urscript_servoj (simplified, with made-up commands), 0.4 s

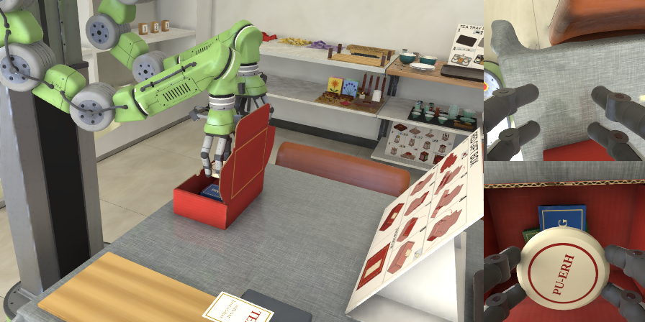R joints -30 6 40 72 113 153 52, 496 24 102, 9 0 -100, -4 100 -1, 68, tips 19 -43 146, 18 41 146, -18 40 146, -18 -43 147. L joints 12 -34 77 76 126 142 -73, 450 271 127, 17 1 -98, 98 -11 17, 44, tips 18 30 147, 18 -30 147, -18 -30 147, -18 30 147. Torso joints 655. Base. Camera 948 -790 551, -40 81 -42, 88 47 6
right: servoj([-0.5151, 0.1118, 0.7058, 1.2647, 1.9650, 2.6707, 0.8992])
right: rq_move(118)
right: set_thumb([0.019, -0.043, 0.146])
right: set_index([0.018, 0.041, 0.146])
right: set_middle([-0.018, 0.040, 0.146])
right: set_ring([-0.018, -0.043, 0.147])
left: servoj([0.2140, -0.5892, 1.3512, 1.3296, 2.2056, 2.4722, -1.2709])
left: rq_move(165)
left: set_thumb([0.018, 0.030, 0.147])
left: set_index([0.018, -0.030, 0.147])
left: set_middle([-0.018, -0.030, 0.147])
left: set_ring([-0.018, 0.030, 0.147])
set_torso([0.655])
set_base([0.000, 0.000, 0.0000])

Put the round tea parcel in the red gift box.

right: servoj([-0.4946, 0.1873, 0.5864, 1.2197, 2.0538, 2.6150, 0.9450])
right: rq_move(147)
right: set_thumb([0.019, -0.025, 0.144])
right: set_index([0.018, 0.015, 0.142])
right: set_middle([-0.018, 0.015, 0.141])
right: set_ring([-0.018, -0.015, 0.142])
left: servoj([0.2136, -0.5884, 1.3512, 1.3286, 2.2051, 2.4724, -1.2709])
left: rq_move(164)
left: set_middle([-0.018, -0.030, 0.146])
set_base([0.000, 0.000, 0.0001])
